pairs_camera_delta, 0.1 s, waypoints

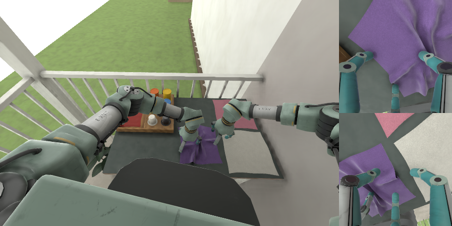R 278 134 727, 1 62 78, 44 70 -56, 75, tips 0 -46 147, 39 22 146, -39 23 146. L 98 169 746, -3 61 79, 100 6 -1, 110, tips 0 65 146, 54 -31 147, -54 -31 147. Base. Head 12 52. Camera 706, 0 -62 -79

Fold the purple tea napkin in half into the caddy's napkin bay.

R: position x=-3 y=-1 z=+1 rotation rx=-0.8 ry=+2.6 rz=+3.4 grip=+25 thumb thumb_x=+0 thumb_y=-12 thumb_z=+0 index index_x=+11 index_y=+7 index_z=+0 middle middle_x=-11 middle_y=+7 middle_z=+0 | L: position x=-1 y=-5 z=-7 rotation rx=+0.2 ry=-0.6 rz=+0.6 grip=-5 thumb thumb_x=+0 thumb_y=-3 thumb_z=+0 index index_x=-3 index_y=+1 index_z=+0 middle middle_x=+2 middle_y=+1 middle_z=+0 | base forward=+0 left=+0 turn_left=+0.0 | head pan=+0.1 tilt=+0.0
